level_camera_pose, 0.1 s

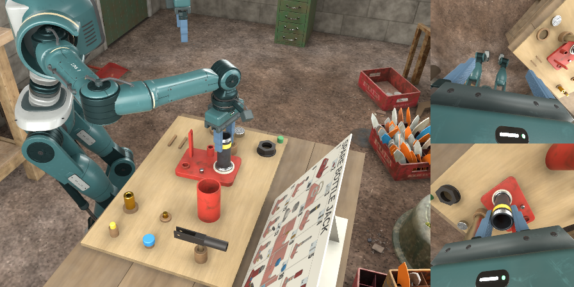R 25 712 926, 0 100 0, -61 0 -79, 39. L -104 542 1285, 0 100 0, 17 0 -99, 110. Base. Camera 828, 0 61 79, 100 0 0
R506678481500600500439500421039 L474635571500600500517500401110 B500500500

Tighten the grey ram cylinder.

R506678481500600500413500451023
